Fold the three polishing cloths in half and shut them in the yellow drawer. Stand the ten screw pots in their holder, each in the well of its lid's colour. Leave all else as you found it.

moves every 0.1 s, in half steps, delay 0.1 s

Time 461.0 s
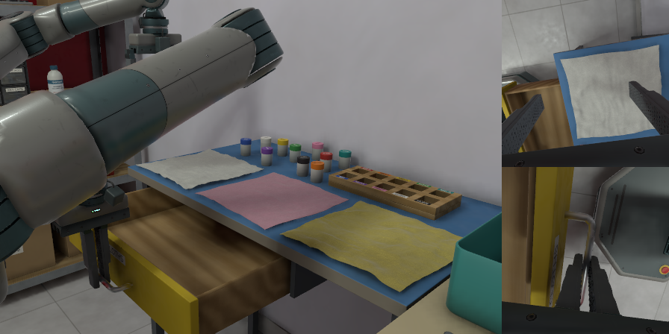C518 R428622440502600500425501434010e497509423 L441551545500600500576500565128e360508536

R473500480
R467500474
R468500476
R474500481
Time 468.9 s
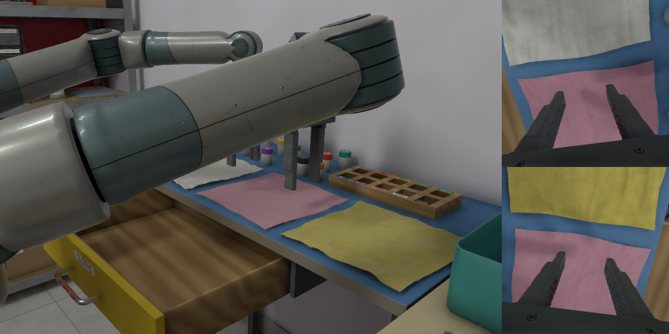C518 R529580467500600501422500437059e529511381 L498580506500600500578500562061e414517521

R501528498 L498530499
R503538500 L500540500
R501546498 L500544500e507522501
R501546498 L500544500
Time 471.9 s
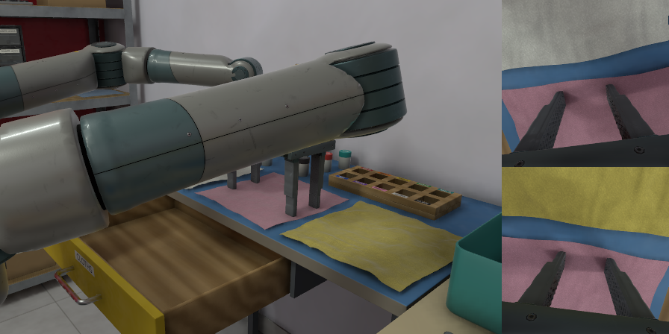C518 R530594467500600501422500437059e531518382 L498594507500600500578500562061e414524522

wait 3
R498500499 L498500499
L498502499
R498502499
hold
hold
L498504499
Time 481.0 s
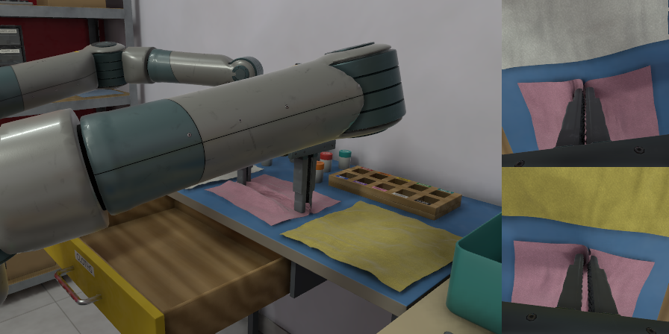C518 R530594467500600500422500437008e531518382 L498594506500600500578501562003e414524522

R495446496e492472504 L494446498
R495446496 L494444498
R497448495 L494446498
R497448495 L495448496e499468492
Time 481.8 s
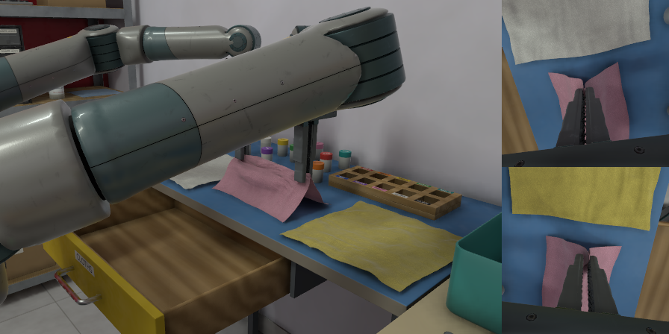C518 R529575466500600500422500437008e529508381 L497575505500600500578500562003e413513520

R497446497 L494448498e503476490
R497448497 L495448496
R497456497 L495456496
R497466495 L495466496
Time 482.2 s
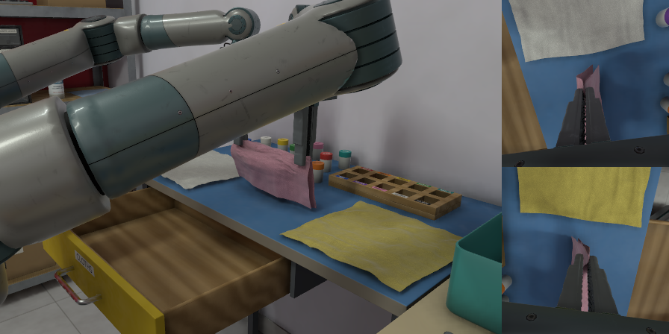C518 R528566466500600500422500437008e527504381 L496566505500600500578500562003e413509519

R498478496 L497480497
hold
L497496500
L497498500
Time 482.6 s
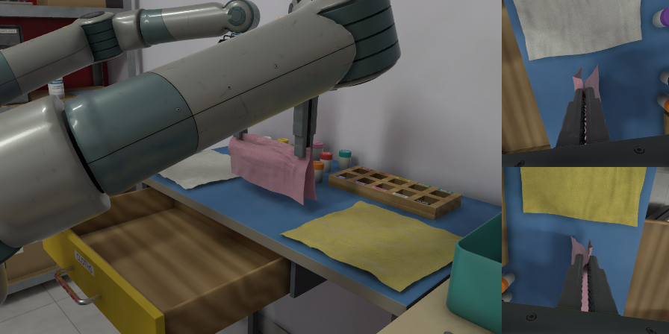C518 R528563466500600500422500437008e527503381 L496564505500600500578500562003e413507519

hold
hold
hold
hold
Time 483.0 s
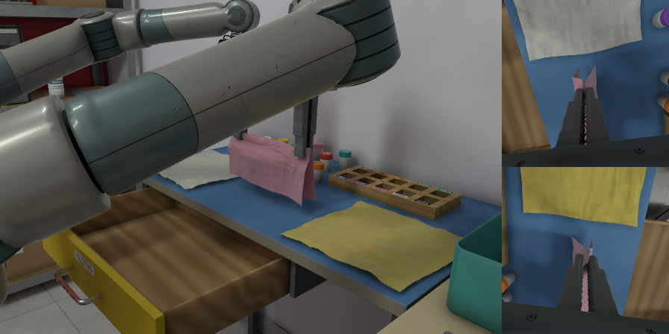C518 R528563466500600500422500437008e527503381 L496564505500600500578500562003e412507519

hold
hold
hold
hold
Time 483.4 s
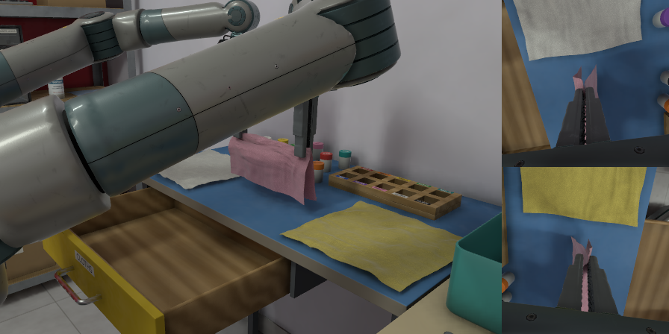C518 R528563466500600500422500437008e527503381 L496564505500600500578500562003e412507519

hold
hold
R498498499
hold
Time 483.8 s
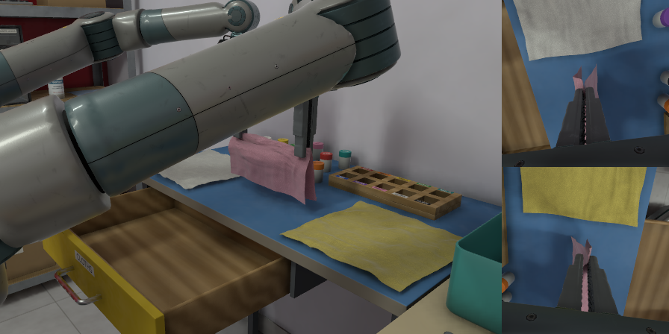C518 R528563466500600500422500437008e527503381 L496564505500600500578500562003e412507519

hold
hold
hold
hold
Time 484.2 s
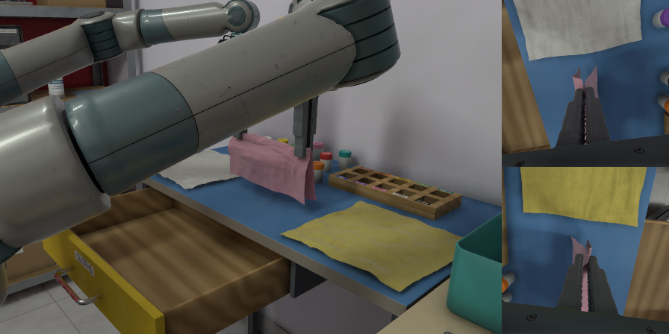C518 R528563466500600500422500437008e527503381 L496564505500600500578500562003e412507519

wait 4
R488498490 L488498490
R476500479 L476498479500498500500
R459498465e508490472 L456498465
R447498455e509488465 L444498455
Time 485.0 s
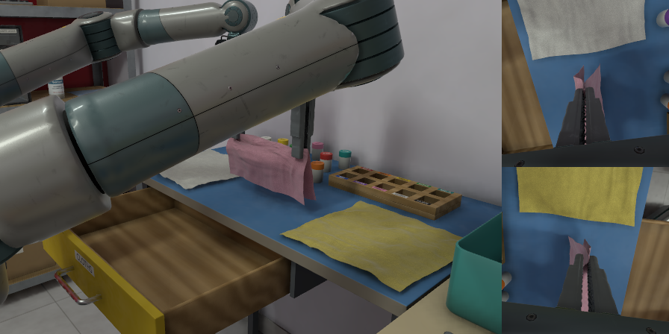C518 R526564464500600500422500437008e527503379 L494564503500600500578500563003e411507519

R439498448500498500500e508486462 L436498448500498500500
R436500448 L435500447
R437500447 L435500447500498500500
R436500448500498500500 L435500447e467492514
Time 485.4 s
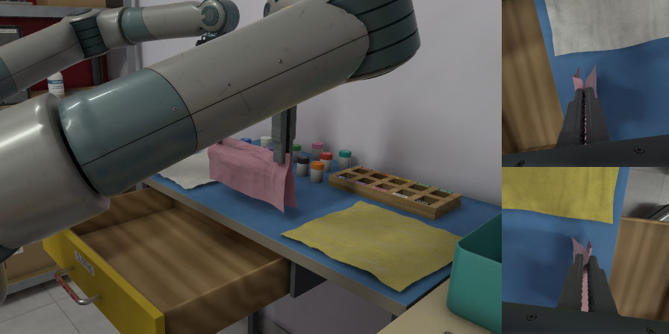C518 R516564455500600500423500436008e529500372 L483564494500600500577500564003e404506523

R435498447 L433500446e471488509
R435500447 L433500446499498502500
R437504447499498502500 L435504447
R441512450e504496477 L438510450499498502500
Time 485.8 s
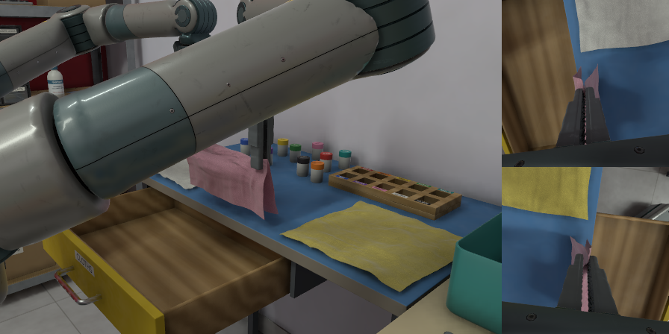C518 R503564445501600501423501436008e530498364 L470564484501600500576499564003e397504526

R448526456 L445526456499498502500
R457540464 L454540464
R470554474 L470554474
R480562483 L480562483
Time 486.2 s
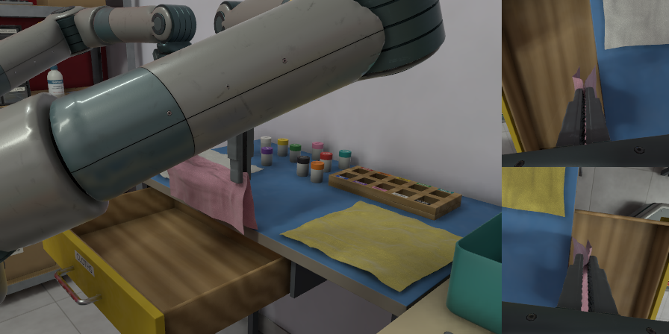C518 R496569439500600501424501435008e530498362 L463569478500600500576500565003e394505527

R488566490 L488566490e506532508
R491566492 L491566492
R491564492e509534511 L491566492
R491566492e509532508 L491566492
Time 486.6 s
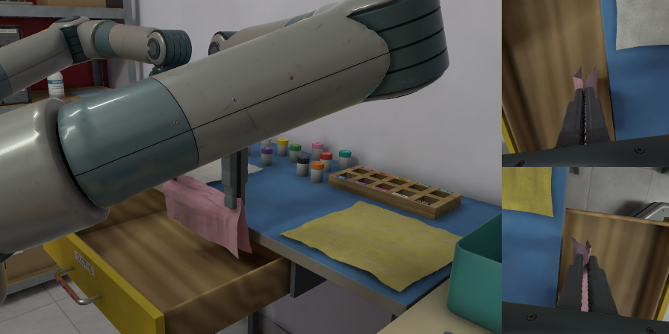C518 R494581438500600500424500435008e533503363 L461581476500600500576500565003e395510529

R491566492500498500500 L491566492
R488564490 L487562491
R482552484 L480552486
R474540478 L474540478
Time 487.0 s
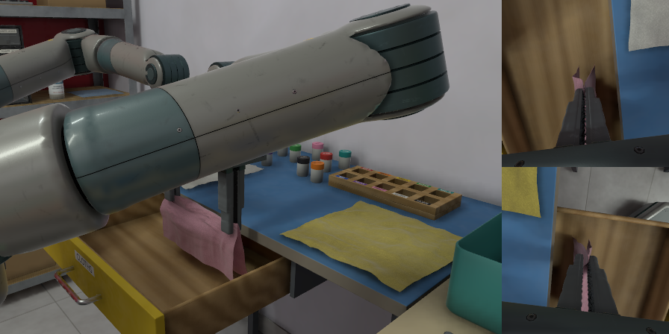C518 R492594436500600500424500435008e534510364 L459594474500600500576500565003e396518531

R468526473 L468528473
R466520469 L465520470
R466518469 L465518470
R466520469 L464520472
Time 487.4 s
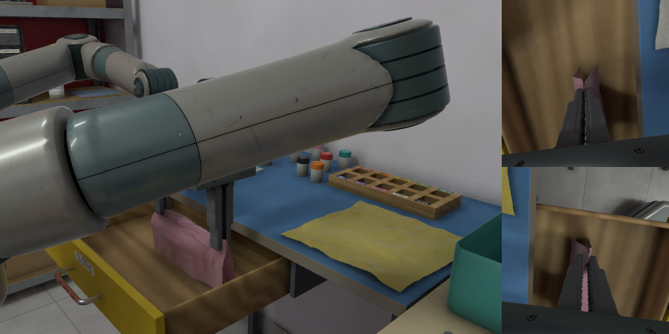C518 R486598431500600500424500434008e535512364 L453598470500600500576500565003e396520531

R465522470 L464522472e503506500
R466524472 L465522473
R466524472e499508510 L468524473
R466524472 L468526473
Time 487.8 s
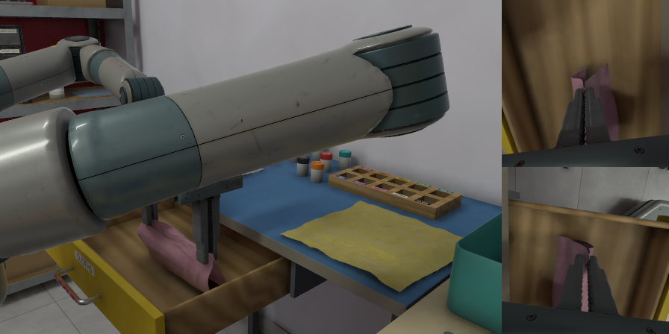C518 R481602427500600500424500435008e535514365 L448602465500600500576500565003e396521531

R468526473 L468528473
R470528474 L468528473
R471532475 L470530474
R471532475 L471532475
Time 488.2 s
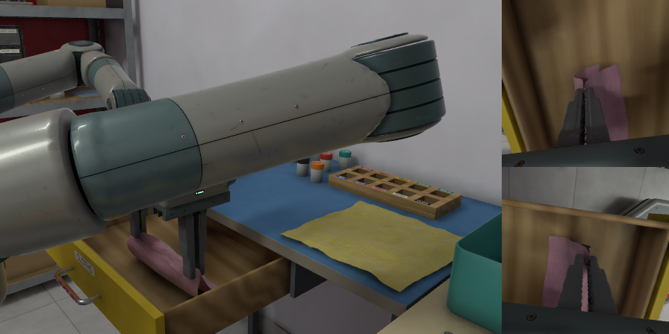C518 R476607422500600500424500435008e535516367 L443607461500600500576500565003e398524531

R471532475 L470532477
R471532475 L470532477
R473530477 L473530477
R474528478 L474528478
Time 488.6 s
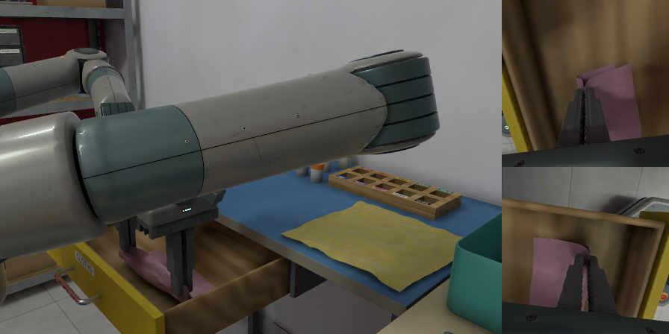C518 R471613418500600500424500435008e536520369 L438613457500600500576500565003e400528531

R474526478 L474526478
R475524476 L476524479
R480520480 L477520481
R483516486 L483516486
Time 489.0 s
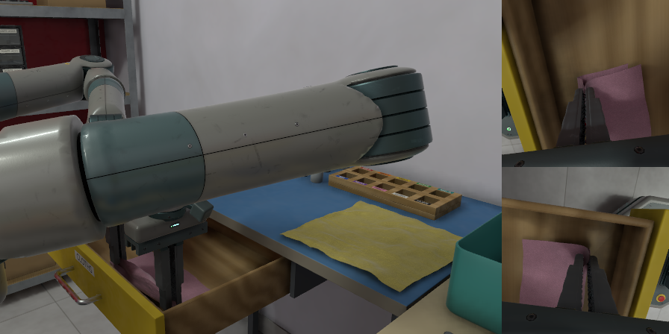C518 R467618415500600500424500435008e536524372 L434618453500600500576500565003e402533530

hold
hold
hold
hold
R500498497500500500522 L498500499500500500527
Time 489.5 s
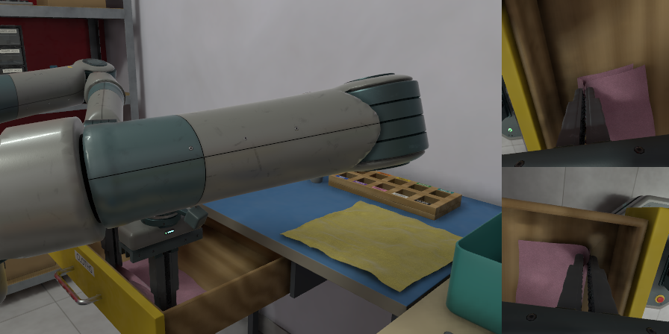C518 R465619414500600500424500435008e535527374 L432620452500600500576500565003e403535529

hold
hold
L498498499
hold
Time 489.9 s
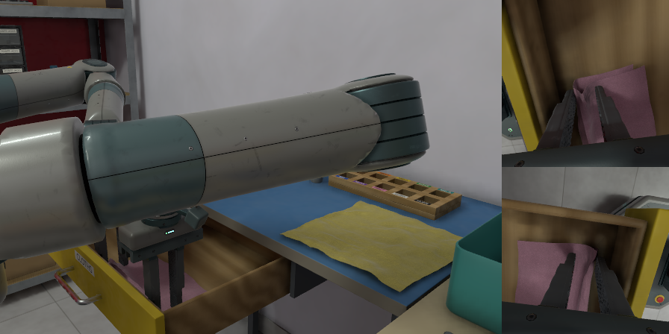C518 R465619413500600500424500435030e535527373 L432620452500600500576500565030e403535530

hold
R499490502 L500490500
R499480502 L502478501
R502464504e494464495 L505464504
R503452505 L506452508
R510438516 L510438519
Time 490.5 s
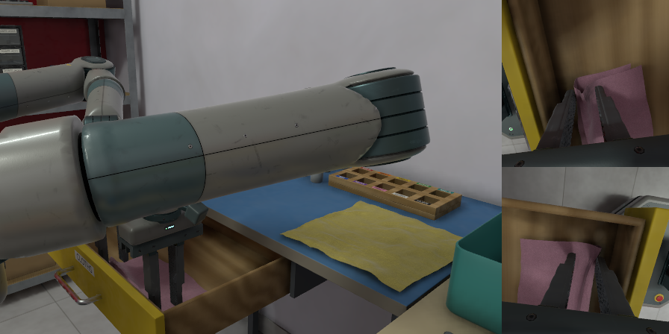C518 R465617414500600500424500435030e535524373 L432617452500600500576500565030e403533530

R515426529 L514426530
R519418542 L519418542
R521414552 L523414551e443436512
R522416561 L524414562
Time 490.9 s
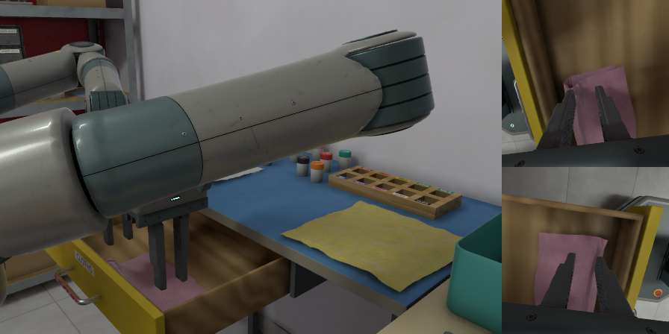C518 R468603419500600500424500435030e533511370 L435603458500600499576500565030e394521532

R521420571 L521418571
R518426584 L518428584
R513434595 L513436595
R511442604 L513444605
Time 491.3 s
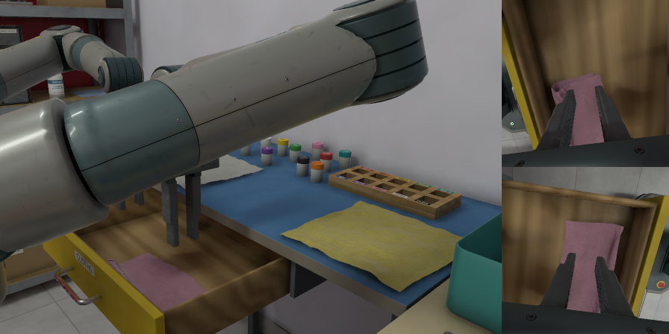C518 R472591430500600500424500435030e531505372 L439591469500600499576501565030e385515534

R509450610 L509450610
R509458613e463486571 L509456613
R511464614 L511462614
R512468615 L512468615
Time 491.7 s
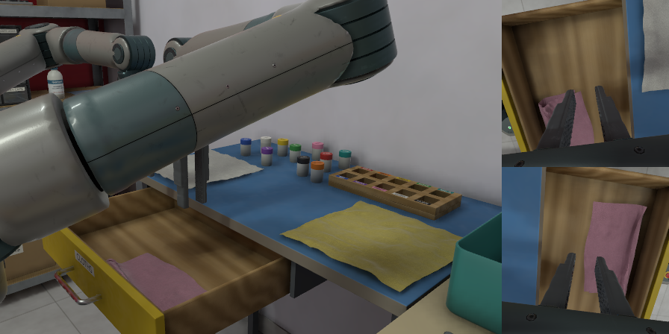C518 R474582449499600499424499434030e525502383 L441582488500600499576501565030e371514536

R514474614501502498507 L514474614503500500507e465502504
R513482611 L513482611
R514490607503500500505 L514488607503500500512
R516496605503500500500 L516496605
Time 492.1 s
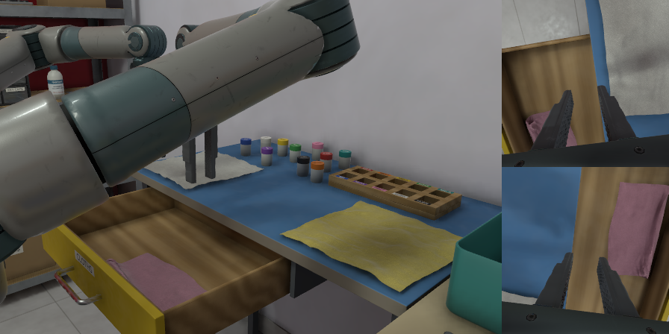C518 R476577472499600499424499435042e516503400 L444577511500600499576501565042e363516538

R519502605504500498505e452522575 L517500604503500500505
R519506605e447522575 L518504602
R519508605503500497505e440526577 L517506604503500500505
R517508604e433534582 L517508604
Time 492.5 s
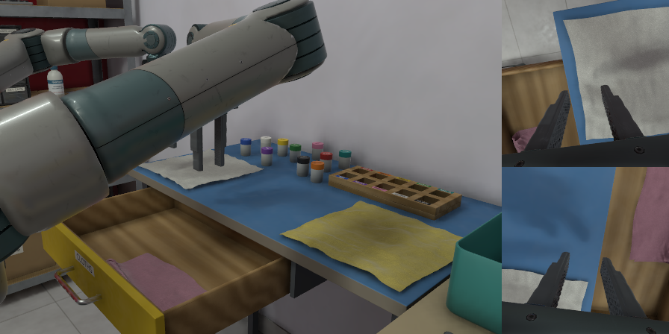C518 R479577489499600499424499435047e510506409 L446577527500600499576501565047e362517538

R517508604501502498505e424538583 L517508604503500500505
R517510601e416542583 L518508599
R517508598501502498503e405544582 L518506596501502498503
R514508585 L515504581
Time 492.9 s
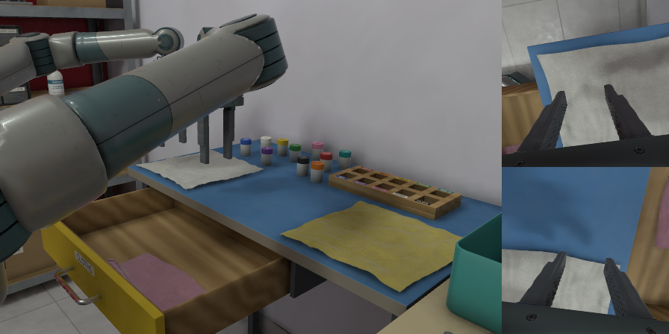C518 R482579509499600499424499436060e493513427 L450579548499600499576501565060e366520538

R513506568 L511502567
R508504541 L508502541
hold
R504498501
